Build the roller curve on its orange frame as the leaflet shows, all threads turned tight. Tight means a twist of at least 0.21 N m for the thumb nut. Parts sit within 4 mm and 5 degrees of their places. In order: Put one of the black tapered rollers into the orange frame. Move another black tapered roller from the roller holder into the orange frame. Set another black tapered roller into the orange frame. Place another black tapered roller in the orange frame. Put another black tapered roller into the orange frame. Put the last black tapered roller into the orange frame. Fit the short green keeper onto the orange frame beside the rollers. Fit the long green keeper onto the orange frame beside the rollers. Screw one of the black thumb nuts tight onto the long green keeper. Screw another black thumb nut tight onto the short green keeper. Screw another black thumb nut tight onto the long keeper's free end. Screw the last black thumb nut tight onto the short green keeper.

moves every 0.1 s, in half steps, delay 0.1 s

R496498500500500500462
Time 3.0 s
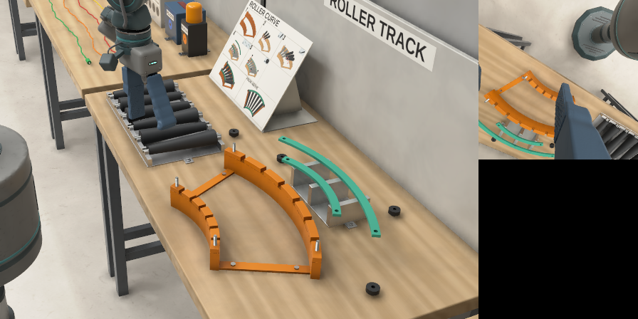C532 R457658541500600500435500576090e373556563

R503508517500500496500
R512524542503502489500
R521540574503504482500
R526552594505506478500
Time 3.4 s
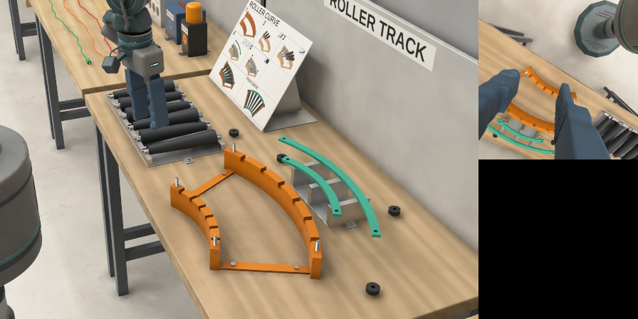C532 R459662546505600501436503577052e373556564

R528558608506506475500
R526560613510508475500
R523560615511506476500
R520560618512506478500
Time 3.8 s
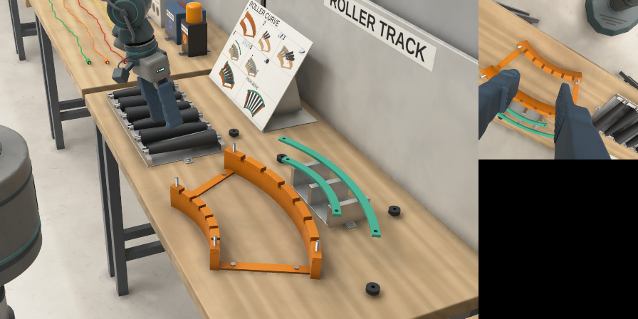C532 R465675569521598504441510580052e375556567

R518560619512506478500
R514560621515506479500
R512558620516504480500
R509556620514504482500
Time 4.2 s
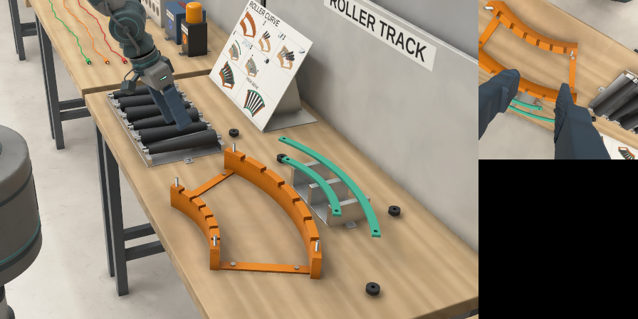C532 R470688593535593510446511584052e382558573

R506556622514504482500
R501556625514504482500
R498554624516504480500
R495552628517504482500
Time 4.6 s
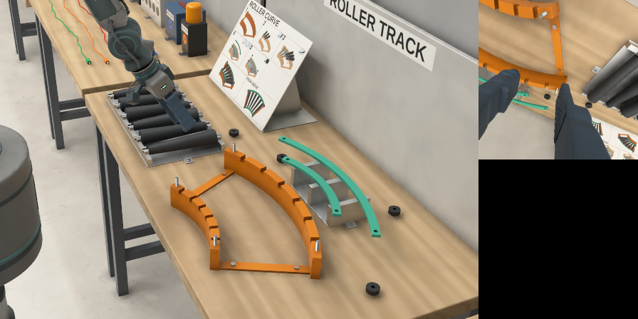C532 R472701617547587517450510586052e394564584

R491552628517502482500
R489554625519502481500
R487554622521502480500
R485556616521500480500
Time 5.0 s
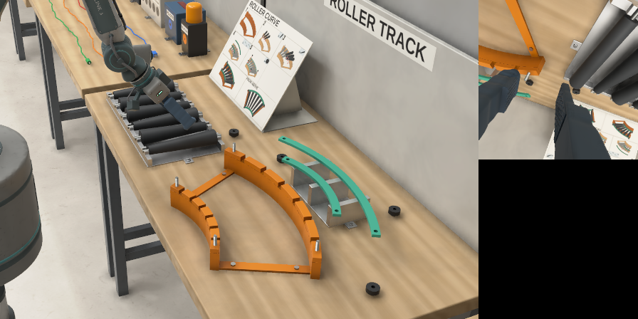C532 R470712643558578525454505589052e402573602

R485558597517500482500
R486562572513500487500
R489560542509500492500
R495552518
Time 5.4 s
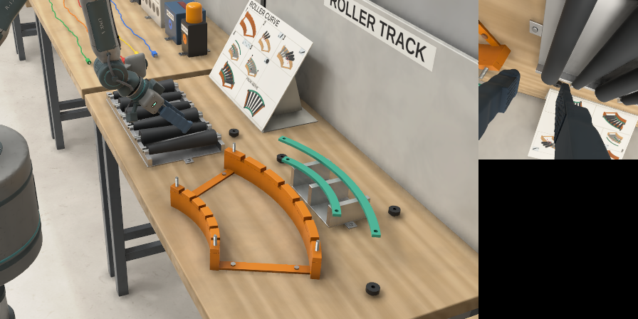C532 R468725661566568532455501589052e407588622

R498534504
R499514498503498501500
hold
hold
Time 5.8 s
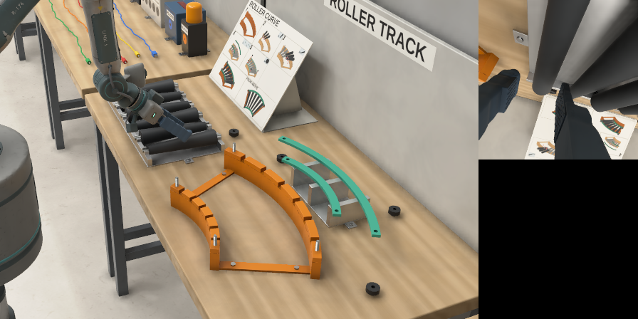C532 R468731663566567534454500589052e411596627

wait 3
R499496498
hold
hold
R499500498
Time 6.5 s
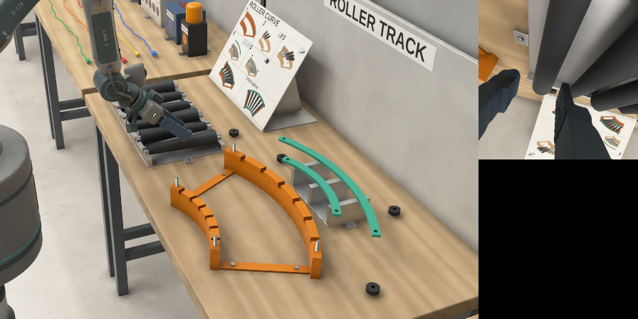C532 R468731662566567534454500589052e411595627

R499514498
R502530499
R503540498
R504540495
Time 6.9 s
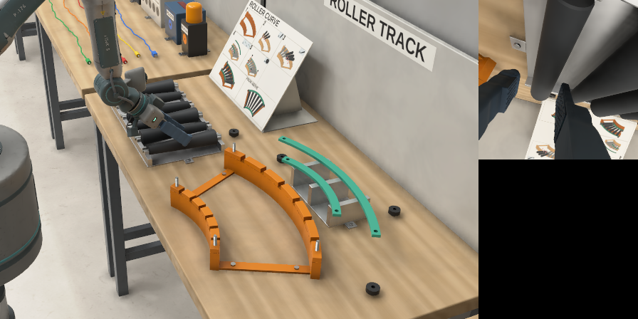C532 R468736662566567534454500589052e413598628

R503532493
R500522493
R500508496
hold
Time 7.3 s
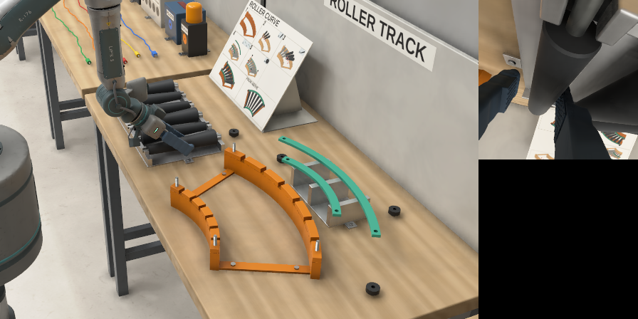C532 R469742662566567534454500589052e416605630

hold
R499498498500500500468
hold
hold
hold
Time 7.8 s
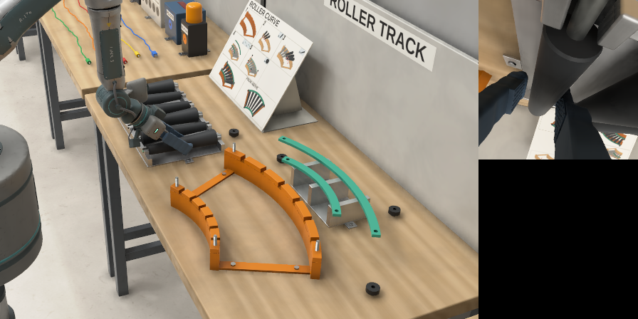C532 R469742662566567534454500589035e417605630

hold
hold
R498482501
R500458500
R501430497
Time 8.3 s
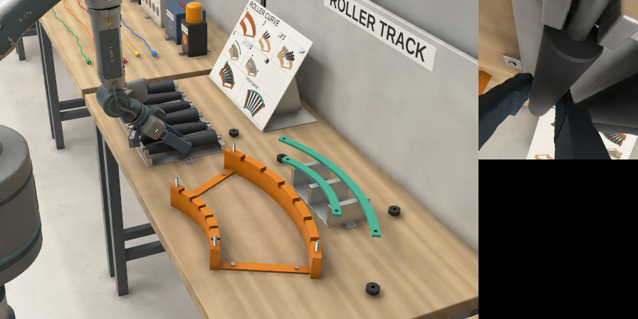C532 R469742662566567534454500589035e416605630

R504412491499498498500
R512416478500494500500
R524436456501490502500
R537460434503486501500
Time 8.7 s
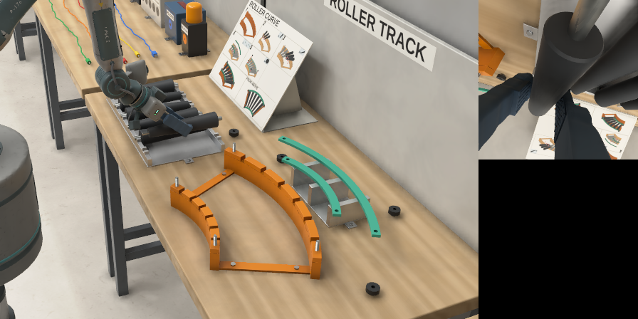C532 R470726660565567535453500588035e411591622

R543478418503484501500
R545486413503482501500
R542490410501482502500
R541490408500480500500
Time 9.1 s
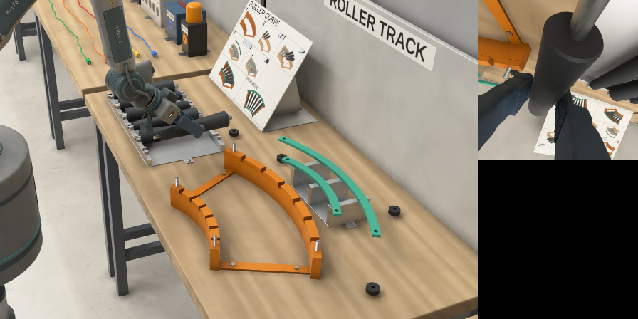C532 R478721645560567544442498582035e418586604

R539488407500480500500
R535492409499480498500
R531496414498480497500
R522512430498482497500
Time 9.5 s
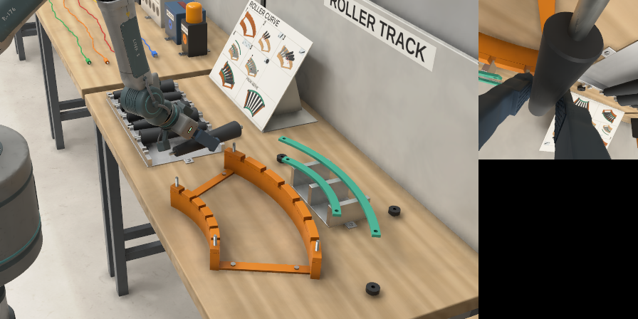C532 R487719625552567552431498572035e425586585

R514528451496488498500
R506542472
R501544490499498498500
R498532497
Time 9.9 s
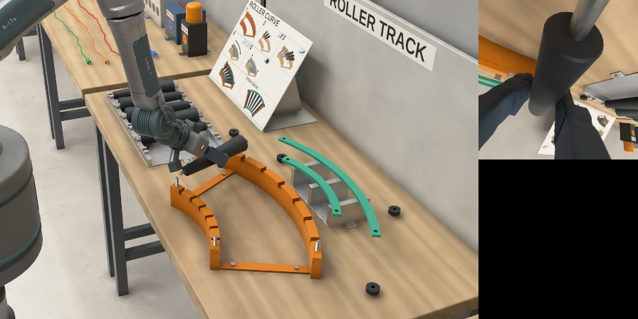C532 R491725614548568556424500565035e432591575

hold
R496500500
R496496500
hold
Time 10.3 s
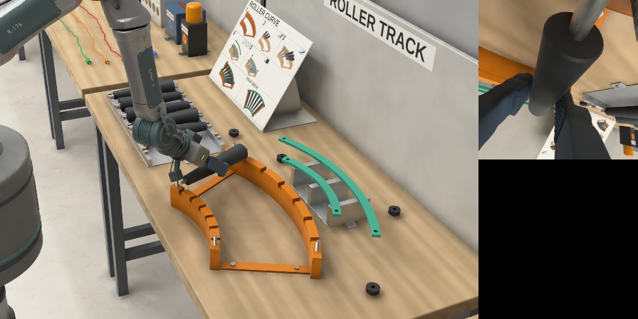C532 R491730613548567556424500565035e435595575

hold
hold
R496494500
hold
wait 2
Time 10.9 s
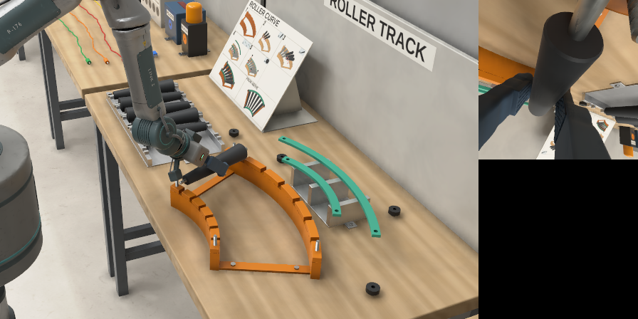C532 R491730613548568556424500565035e435595575

R498506501500498500500
R499516498
R499522498
R499522498
R497518499
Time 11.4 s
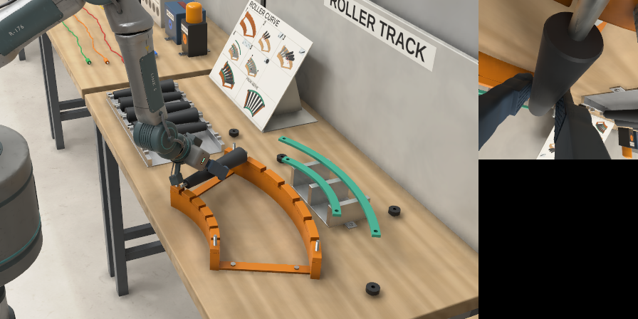C532 R491733613547568556424500564035e437598575

R497514499
R496506500
hold
hold
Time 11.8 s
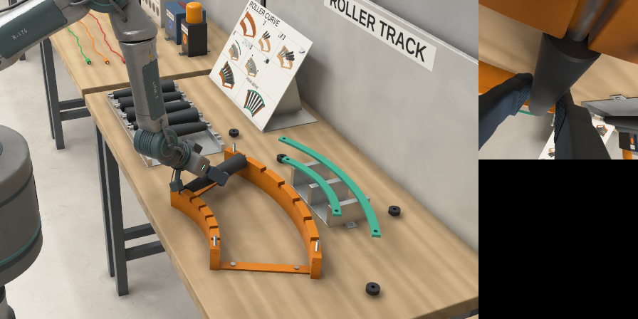C532 R491737613548568556424500565035e439601575

hold
R498498501500500500513
hold
hold
hold
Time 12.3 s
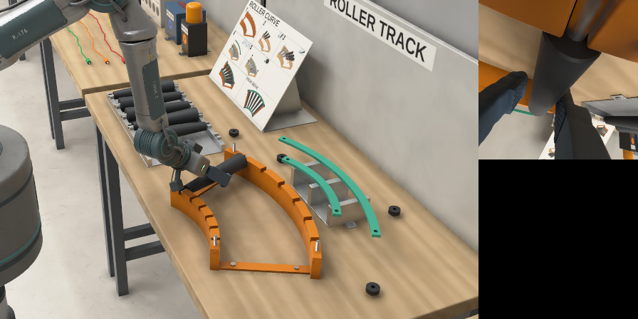C532 R492737613548568556424500565048e439601575

R496486500
R495466503
R494446506496496498500
R494432509491492494500
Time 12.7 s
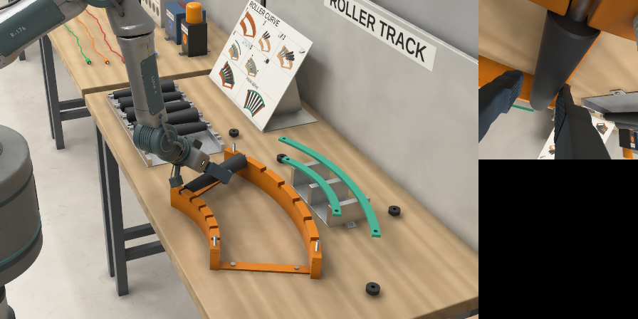C532 R491733614547568556424500565048e437599575

R489436516479482489504
R485454528465470482500
R481476541451456474500
R476492548442446472500
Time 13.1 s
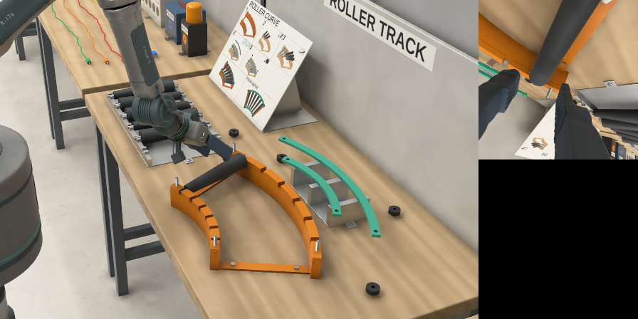C532 R489722618546573550415519550052e428587579

R473498550441440473500
R473500550442438475500
R471500551441436478500
R469500552442432482500
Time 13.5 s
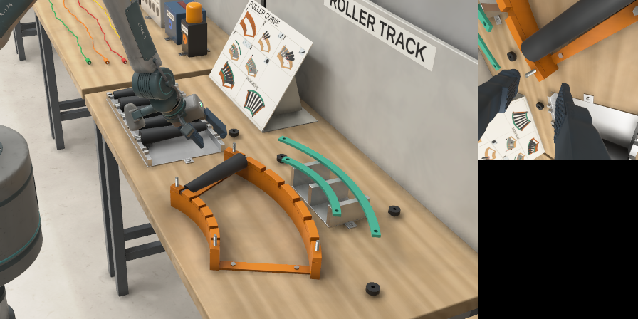C532 R484722628542583536412546496052e420583590

R470500550449436487500
R473500540460446492500
R476500534466452495500
R480498529471458495500
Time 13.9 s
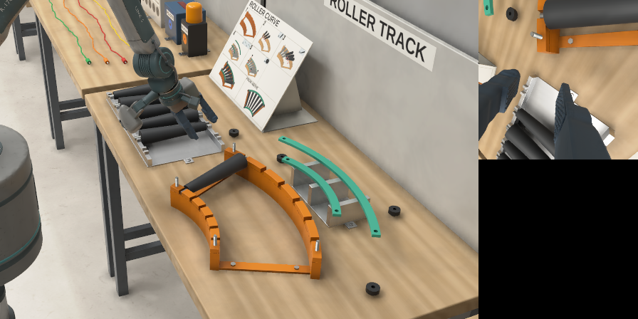C532 R479723638536590523428543445052e415581601

R483498525477464498500
R483500522481470500500
R484500520483474503500
R484500520486474504500
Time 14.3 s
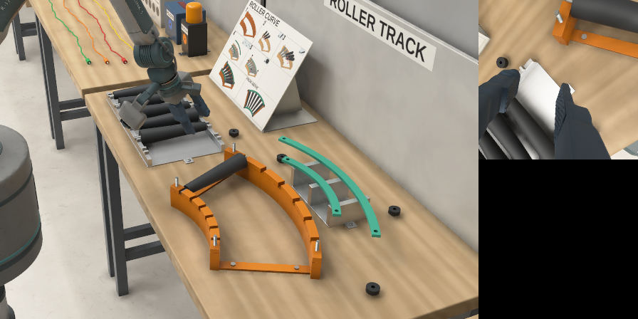C532 R476723643533593516446533422052e412582606

R486498518485472502500
R478500528479458504500
R470498542471440506500
R462500552470428512500
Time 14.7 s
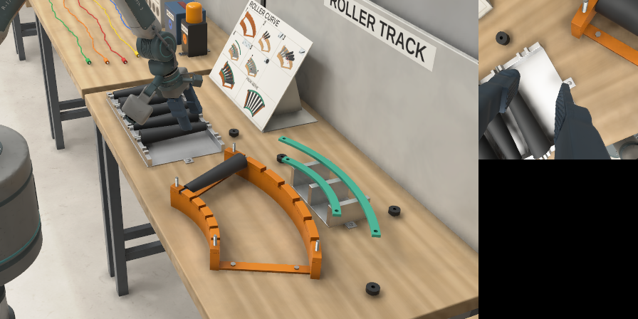C532 R472723649526596511468519407052e411583609

R461498555473424517500
R460500553478426521500
R461504551483428522500
R466516540491440520500
